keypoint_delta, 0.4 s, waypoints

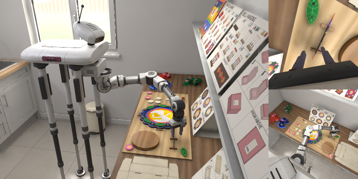R 270 939 1262, 0 100 0, -91 0 -42, 52. Base. Camera 1005, -1 43 90, 100 2 0

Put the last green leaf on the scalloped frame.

R528516381506500473493499526 B500500500
